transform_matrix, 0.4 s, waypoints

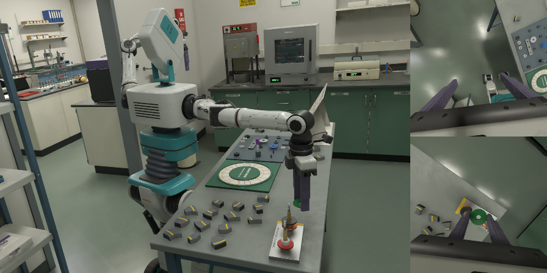R -174 -780 968, 0 0 -100, -75 -67 0, 49. L 438 243 1277, 0 0 -100, 0 -100 0, 128. Base. Camera -1033 -1142 1519, 72 61 -32, 61 -78 -10
right matrix: 0.666 -0.746 0.001 -0.174 -0.746 -0.666 -0.003 -0.780 0.003 0.001 -1.000 0.968; gripper: 0.049
left matrix: 1.000 0.000 0.000 0.438 0.000 -1.000 -0.001 0.243 0.000 0.001 -1.000 1.277; gripper: 0.128
base: 0.000 0.000 0.000

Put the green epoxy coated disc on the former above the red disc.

right matrix: 0.665 -0.747 0.005 -0.174 -0.747 -0.665 -0.004 -0.781 0.006 -0.001 -1.000 0.968; gripper: 0.041
left matrix: 1.000 0.000 0.000 0.438 0.000 -1.000 0.000 0.242 0.000 0.000 -1.000 1.277
base: 0.000 0.000 -0.100
